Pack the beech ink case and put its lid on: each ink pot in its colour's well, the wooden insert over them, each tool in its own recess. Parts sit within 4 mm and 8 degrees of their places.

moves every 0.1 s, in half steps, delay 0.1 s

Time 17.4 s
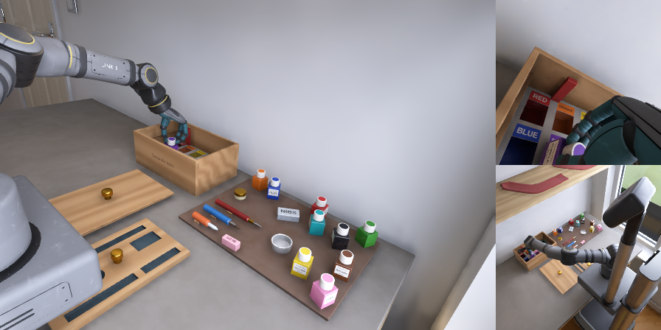C527 R449593470484599501589513544014t514522604i517546603m503551603e399524388

Rt499515496i500498500m500498500
hold
hold
hold
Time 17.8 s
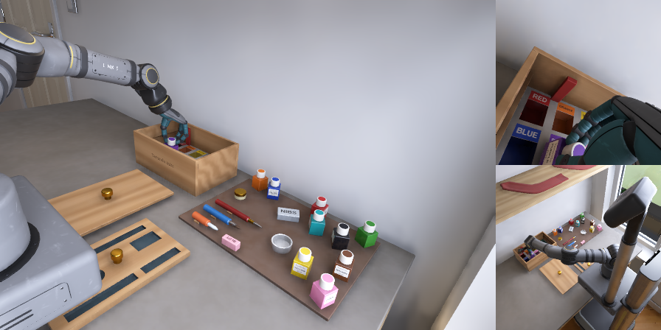C527 R449594470484599502588514545014t515522604i518546603m503551604e400524388

R498518500
R498502500
R498486500
R498472500
R498472500
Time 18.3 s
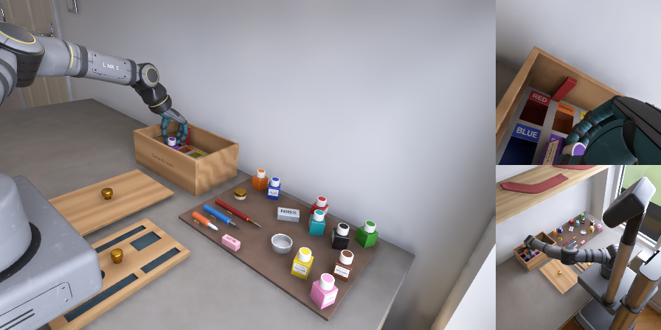C527 R449593470484599501589514544014t514523604i518547604m503552604e399524388

R500478498t500511497i499494498m501494498
hold
hold
Rt501510497m500492497
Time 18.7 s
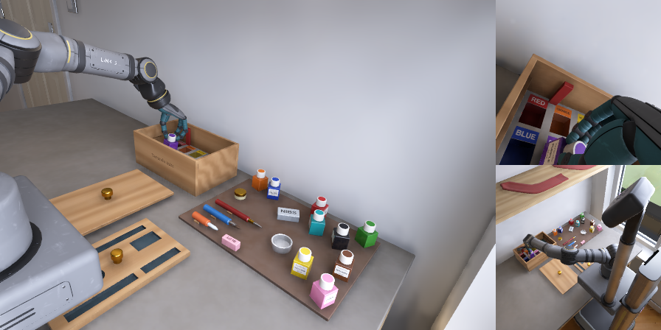C527 R448590470484599501589514544012t514526604i517546604m503554605e399522387

Rt500506498m500498500
Rt499494503i501505503m500502503
Rt499496503i501502503m500500503
Rt499498502i501500502m500498501
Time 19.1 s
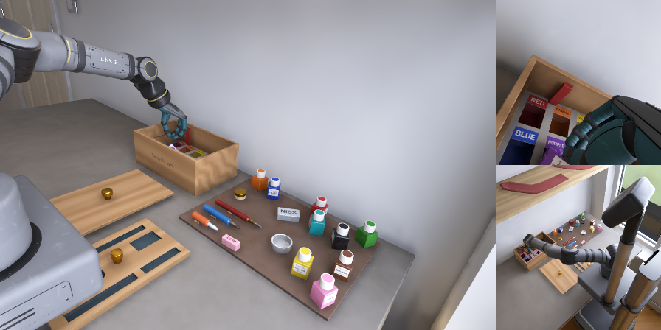C527 R448590470484599501589514544003t513532603i517546604m504549605e399522387

Rt500503501i500495500m500495500
Rt500505500m500494499
R507498505496502498500t500505500m500495500
R509498507493504495500t500502499i500498499m500499499
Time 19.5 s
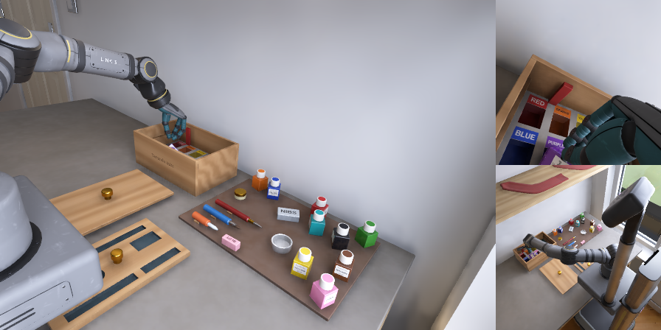C527 R448590470484599501589514544000t513533605i518543606m504544605e399522387

R509498505t501507497i500494498m500499499
Rt501511496i499492497m500497499
Rt500504499i500496499m500499500
hold
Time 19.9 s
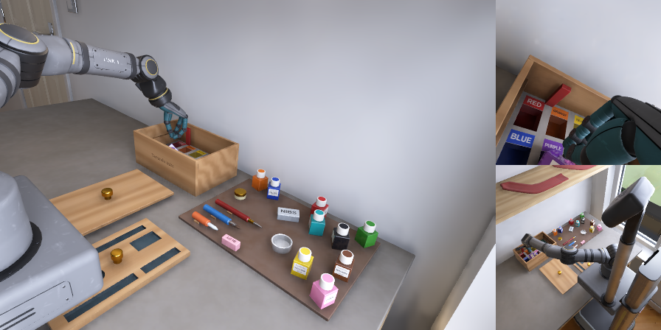C527 R449589471486599498590513542000t512536604i518542605m504542605e401524388

hold
R503492494504504504500t501503499i499498499m500501500
R506486487507510509500t501496500i500505501m500507501
R511488477514518518500t501485501i501515502m500513501
R514496469520524522500t501481500i501521501m500521500
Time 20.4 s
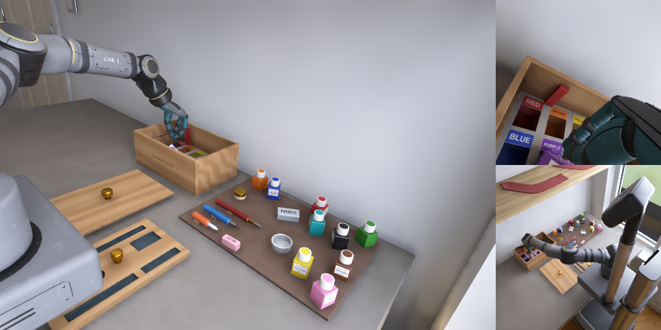C527 R450589470485599499590514541000t512533604i518541605m504544605e400523388

R516504464523528529500t500484500i500520500
R517506460525530529500i499514499
R519508458525532531500i499507498
R519508458525534531500
